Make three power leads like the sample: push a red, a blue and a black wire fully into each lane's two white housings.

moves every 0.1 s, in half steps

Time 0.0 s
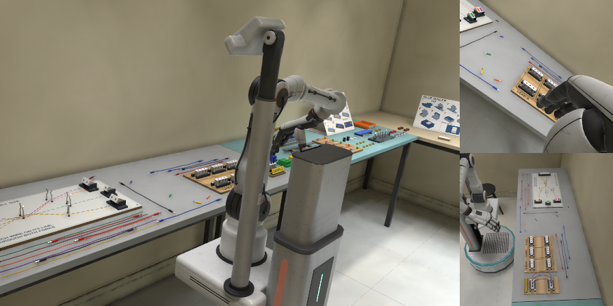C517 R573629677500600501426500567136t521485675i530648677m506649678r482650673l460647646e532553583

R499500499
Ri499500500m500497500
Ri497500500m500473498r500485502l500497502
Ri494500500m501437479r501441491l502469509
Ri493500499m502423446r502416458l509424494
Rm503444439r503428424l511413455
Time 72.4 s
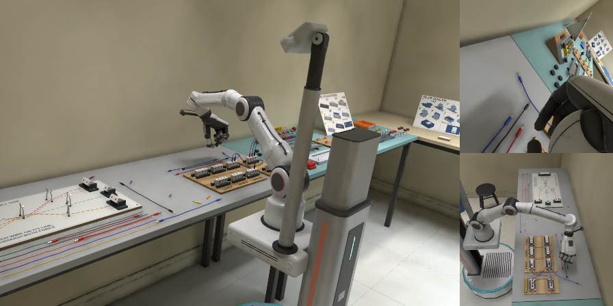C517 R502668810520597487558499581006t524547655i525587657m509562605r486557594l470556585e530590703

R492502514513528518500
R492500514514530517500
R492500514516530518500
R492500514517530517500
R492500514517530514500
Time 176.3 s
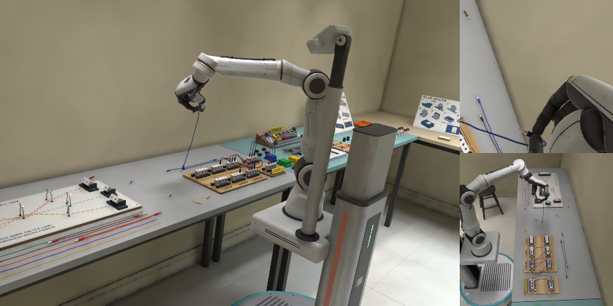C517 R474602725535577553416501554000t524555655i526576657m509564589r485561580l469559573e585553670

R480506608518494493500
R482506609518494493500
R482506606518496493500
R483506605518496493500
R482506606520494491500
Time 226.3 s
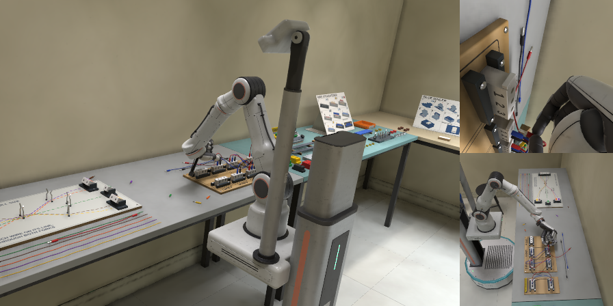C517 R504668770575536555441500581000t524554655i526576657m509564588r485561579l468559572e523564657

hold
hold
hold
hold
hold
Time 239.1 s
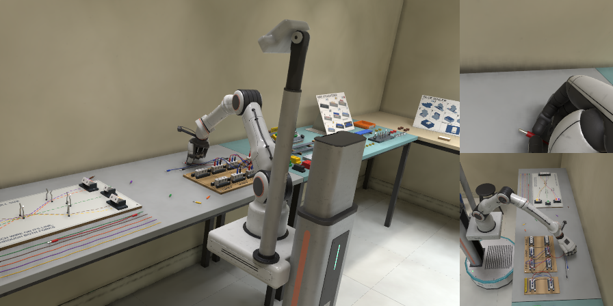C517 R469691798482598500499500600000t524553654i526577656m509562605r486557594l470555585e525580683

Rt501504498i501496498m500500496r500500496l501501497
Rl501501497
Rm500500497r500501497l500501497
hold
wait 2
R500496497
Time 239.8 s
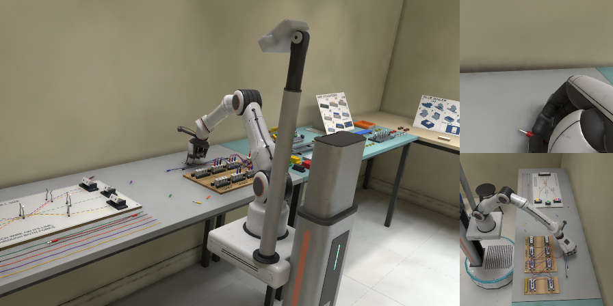C517 R469691798482598499499500600000t525554654i527576656m509562600r486558589l470557580e525580683

R500490497
R500478497
R500464500t500504499m500500498r499500499l500500499
R500466500
R501480499t501505498i501495497m500500497r500501498l500500498
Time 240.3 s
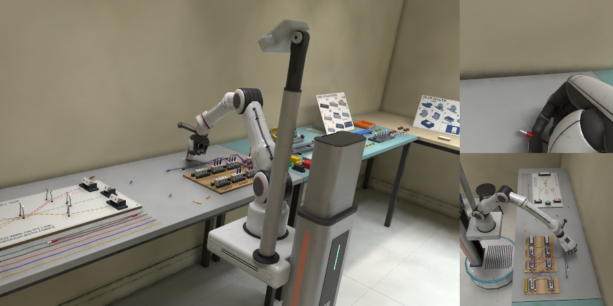C517 R469686798482598500499500600000t525554654i527576657m509562599r486558588l469557580e526578681

hold
Rt501507497i501493497m500501497r500501497l501501497
Rt500505498i500495498m500500496r500501496l501501497
R503492497501498499500m500500496l501501497
R507480493500498497500i501495497m500500496r500501496l500501497
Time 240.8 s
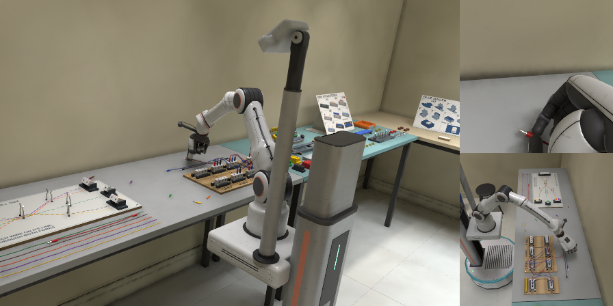C517 R470685798483598499498500600000t525554654i526576657m509562594r486559584l470558576e526578681

R511462486501496490500m500501496r499501496l500501497
R517444480501492482500
R518432476503488475500t501506497i501494497m500501498r499502498l500501499
R520426475503486469500t501508496i501493496
R523432469504484465500t501509496i501492495
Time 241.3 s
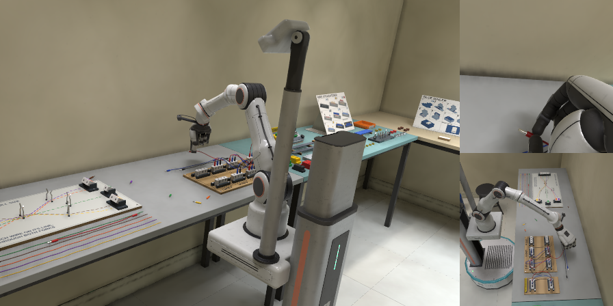C517 R475671793500600501490499600000t525554654i526576657m509564590r485561580l469560573e528572673

R525440463504484465500t502510495i502491494
R531452452504484465500t502511495i502489494
R534464441506484463500t502512494i503488493m500500499
R538474433507486465500
R539476429510486465500
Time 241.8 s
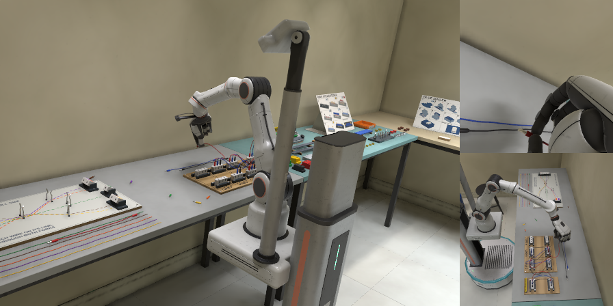C517 R484659780531595509476499597000t525554654i529575657m510564589r485561580l469560573e530564661

R539476429510484465500i500489493
R539478429510484465500
R541480431510486465500
R541480431510486465500
R541478431511486466500
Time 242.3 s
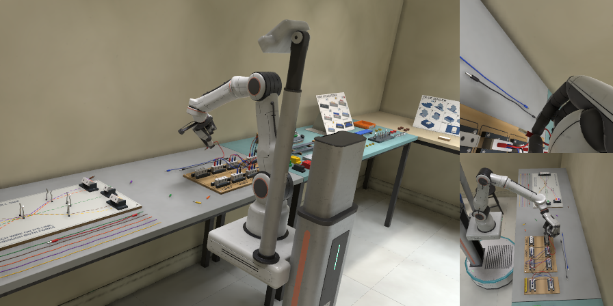C517 R496653762556579525461498592000t525554654i527575657m510564589r485561580l469560573e536556645

R542480432511486466500
R547486436513486467500
R551496446514486469500
R559508460515488467500
R568522477517488469500
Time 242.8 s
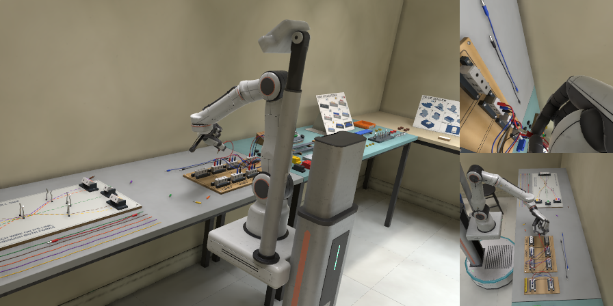C517 R510649748571556543449499586000t525554654i527575657m510564589r485561580l469560573e545553632

R572534487517488472500
R574538491513490476500
R562542494510492482500
R544548499506496489500
R527552501
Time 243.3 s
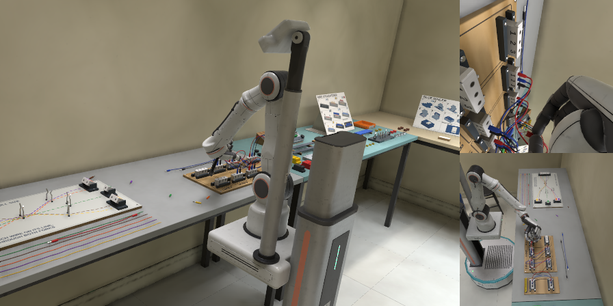C517 R526659747575536555441500581000t525554654i527575657m510564589r485561580l469560573e544553635

R514552506
R508546503500500500500t502511495i502490495r500500499
R504530501t502510495i502492495l500500499
R503516500t501508496i501493496
Rt501507497i500494497
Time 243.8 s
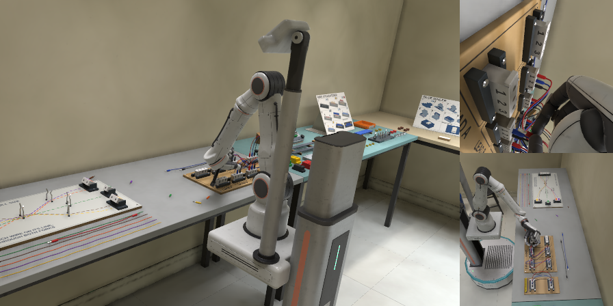C517 R528669748575536555441500581000t525554654i527576657m510564589r486561579l468560572e538556642

Rt501506497i500495497
hold
hold
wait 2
R501500501
hold
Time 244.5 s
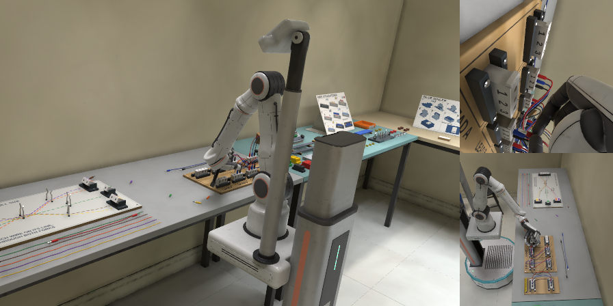C517 R528669748575536555441500581000t525554655i526576657m510564589r486561579l468560572e538556643

hold
hold
R501504499
R500508497
R500508497
R501506499
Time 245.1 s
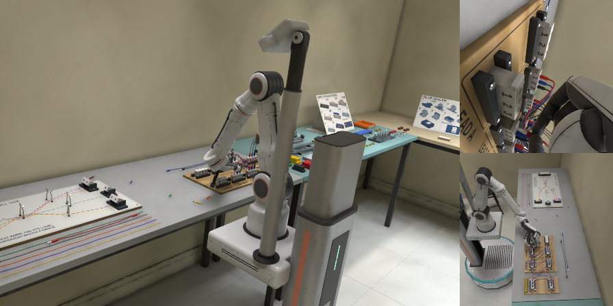C517 R528671748575536555441500581000t525554655i526576657m510564589r486561579l468560572e537556644

R501506499
R501506499
R500504500
hold
hold
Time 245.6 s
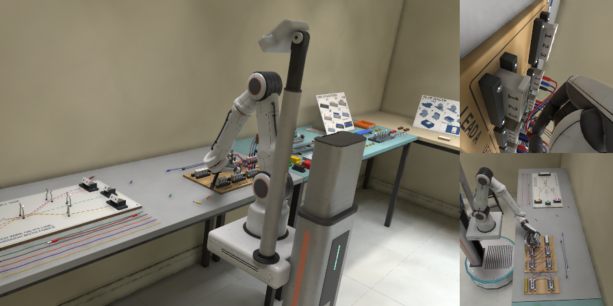C517 R528672748575536555441500581000t525554654i526576657m510564589r486561579l468560572e536557645

hold
R500502497t502509496i502492496m500500501r500500501l501500501
R497504494t502511495i502490495
R496508493i502489494
R497512494t502514493i502487493r500501499
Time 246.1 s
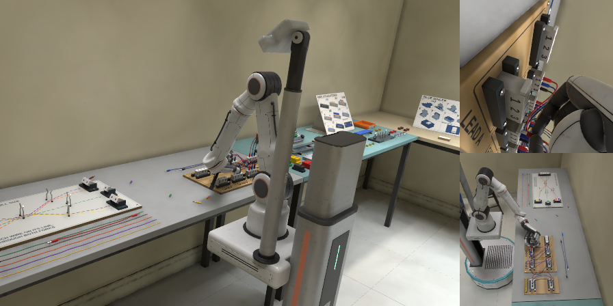C517 R528673747575536555441499581000t524555655i526576657m510564589r486561580l469560573e535557645

R499512496t503516491i503485491
R500510497t504518490i504483490
Rt504521488i504481487
R503506497t505523487i505479486m500500499
R503508497t505524486i505478485
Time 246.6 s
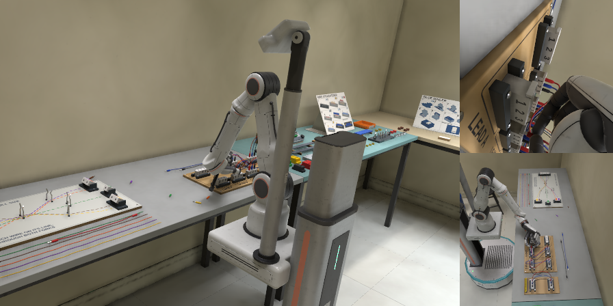C517 R528674747575536555441499581000t524555655i526576657m510564589r486561579l469560572e534557646

R501512496
R501514496
R503516497
R503516497
R503516497
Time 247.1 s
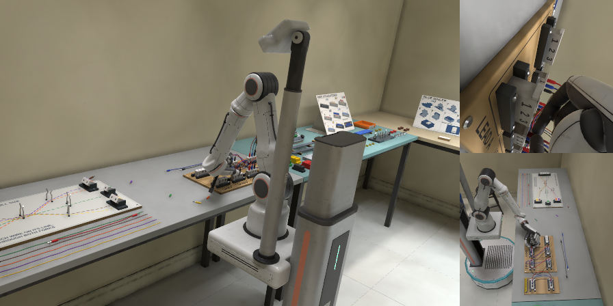C517 R528676747575536555441499581000t523556655i526576657m510564589r486561579l469560572e533558648

hold
hold
hold
R503508497
R503502497
R501498499
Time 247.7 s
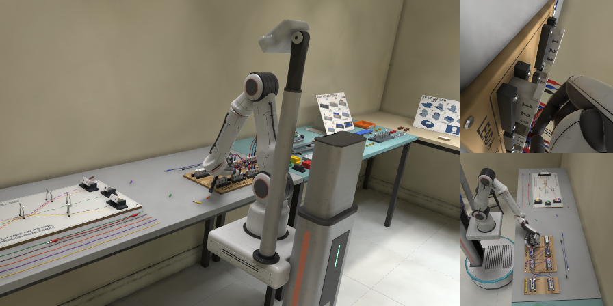C517 R528676747575536555441499581000t522556655i526576657m510564589r486561579l469560572e533558647

R500494500
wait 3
R501498499
Rt504523486
hold
hold
Rt502514492i503486491
Rt500502499i500497499
R499496499t500499500i500501500
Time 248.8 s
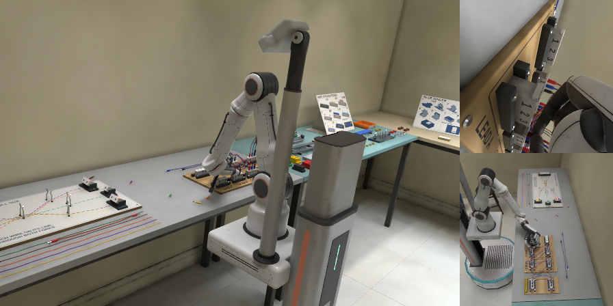C517 R528675747575536555441500581000t523555655i526576657m510564589r486561579l469560572e533558647

Rt500498500i500502500
Rt500498500i500503500
Rt500497500i500503500
Rt500493500i499508500m500499505r500498503l501498503
Rt501493500i499508500m500499508r500496505l500498504
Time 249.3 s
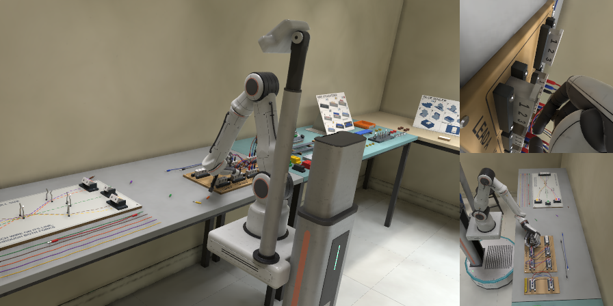C517 R527675747575536555441500581000t523551655i526581657m510563589r486561580l469559573e534558647

Rt501496500m499501510r500497509l501497508
Ri500502500m499500509r500500506l500499505
Ri500500499m499499508r500499504
Rr500500503l501500502
R500498497m500500503r500500503l501500502
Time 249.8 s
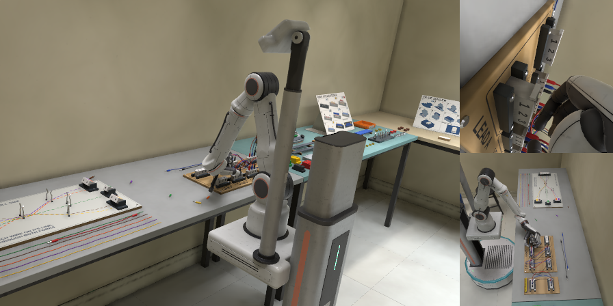C517 R527675747575536555441500581006t524547655i525587657m509562603r486558589l469557580e534558647

R499498496m500500502r500500503l501500502
R493494493r500500503l500500502
R486488489
R479478484r500499502l500499502
R473466482l501499501
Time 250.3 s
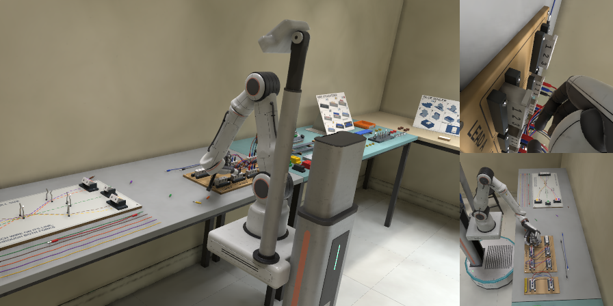C517 R524673744575536555441500581006t524547655i525587657m509561605r486558593l469556583e534557644

R466462486496500504500l501499501
R462468499492498511500
R458478514486498517500
R453490530480498525500
R453498538476496530500
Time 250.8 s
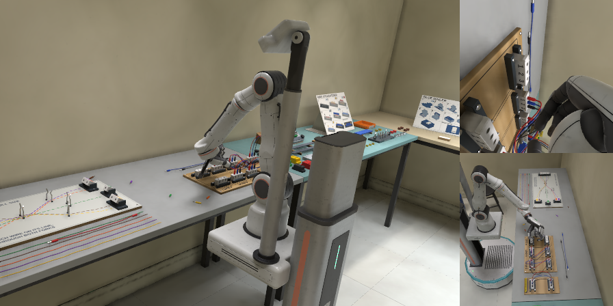C517 R513667745569550552440500580006t524547655i525587657m509561605r486557594l470555584e540554638

R452502540476496533500
R452502540476496533500
R451502541477494531500
R452500543477494531500
R458502540477496528500
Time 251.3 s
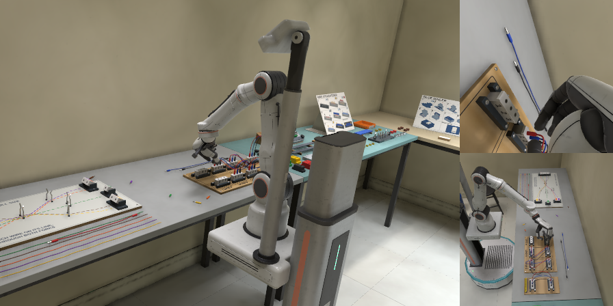C517 R499669756550577540437501577006t524547655i525587657m509561605r486557594l470555584e540555641

R460502537479496527500
R465502533483496525500
R472500528486496523500
R475500526486498520500
R475502526486498520500
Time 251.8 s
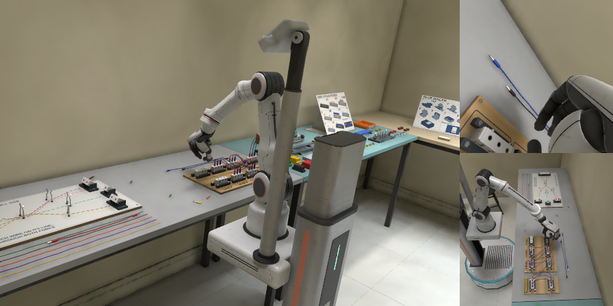C517 R488671764532591527434501576006t524547655i525587657m509561605r486557594l470555584e538557649

R476504524486498517500
R476502524486498517500
R476502524487498518500
R473504527486498520500
R468506530482498521500
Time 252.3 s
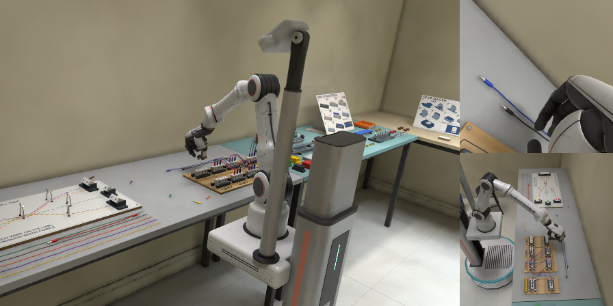C517 R480672771517598515433501574006t524547655i525587657m509561605r486557594l470555584e536561658

R463508531479496524500
R463514534476496527500
R468522533476496527500
R477534523476498527500
R492540511480498523500
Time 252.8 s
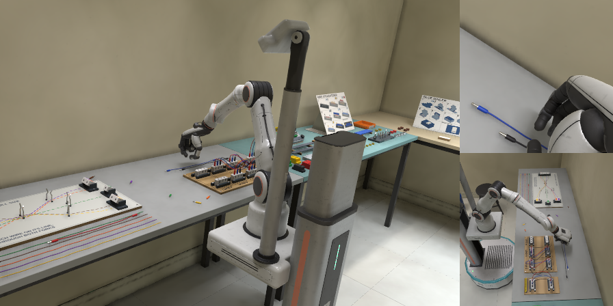C517 R470677778495600494430501571006t524547655i525587657m509561605r486557594l470555584e534571675

R500536503487498516500
R501522499494500508500
R501510496
hold
hold
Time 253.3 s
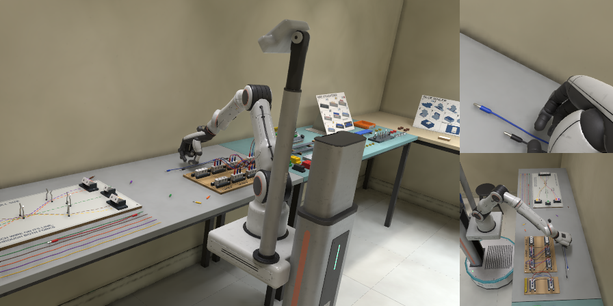C517 R469683778488598488429500571006t524547655i525587657m509561605r486557594l470555584e534574679

hold
hold
hold
R500498497
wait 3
R497506492500498500500
R493514484500496500500t501505498i501495498m500500499r500501498l500500499
R490524479500494500500t500502500i500498500m500500501r500501500l500500501
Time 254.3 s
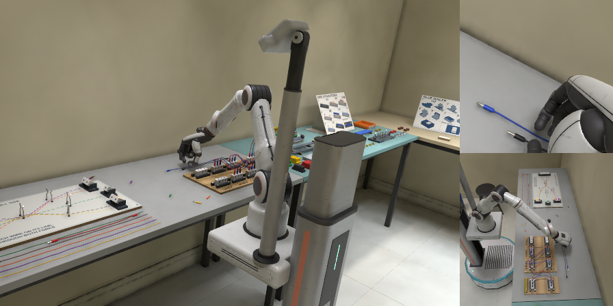C517 R468685777488599487428500570005t524548655i526586656m509561605r486557594l470555584e534574679

R490526479500494503500t500505498i500495498m500500499r500500499l500500499
R494522486t501510496i501491496m500500496r500500496l501501497
R499512493500498500500t500500499i500499500m500501500r500499500l501500500
R500504497t499497502i499503502m500501502r500500502
R499500499t499494503i499505503
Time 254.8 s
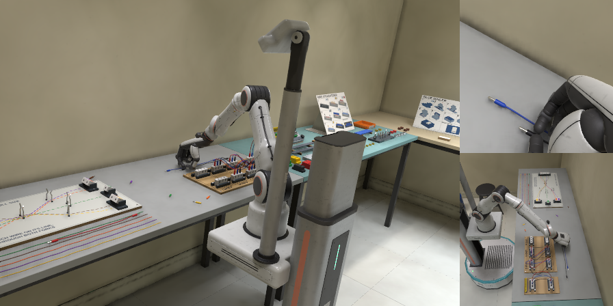C517 R467690774488598487426500567000t525552653i526582655m509562604r486557593l470555584e533575680

Rl500500501
hold
hold
R501500499
R501502499
R501504499
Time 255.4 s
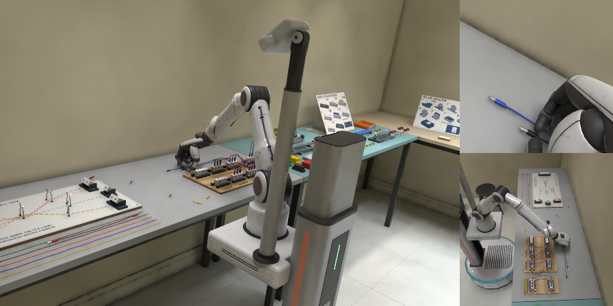C517 R467690774488598487426500567002t524550654i526584657m509562605r486557594l470555585e533576680

R501504499
R500504497
R500504497
R500504497
R501498499
